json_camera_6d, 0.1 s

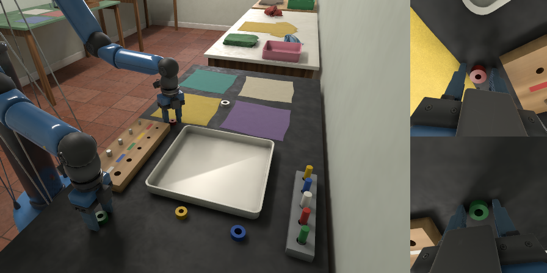R -273 209 705, -1 81 58, -31 55 -78, 50. L -131 -62 1092, 0 82 58, -85 31 -43, 44. Base. Camera 594, 0 -82 -58
{"right": {"position": [-0.273, 0.209, 0.705], "rotation": [0.952, 0.186, -0.242, -0.305, 0.552, -0.776], "gripper": 0.050}, "left": {"position": [-0.131, -0.062, 1.092], "rotation": [0.531, 0.491, -0.691, -0.847, 0.306, -0.434], "gripper": 0.044}, "base": [0.000, 0.000, 0.000]}

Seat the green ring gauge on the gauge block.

{"right": {"position": [-0.273, 0.210, 0.706], "rotation": [0.952, 0.184, -0.243, -0.305, 0.552, -0.776], "gripper": 0.050}, "left": {"position": [-0.131, -0.062, 1.092], "rotation": [0.531, 0.490, -0.691, -0.847, 0.306, -0.434], "gripper": 0.044}, "base": [0.000, 0.000, 0.000]}
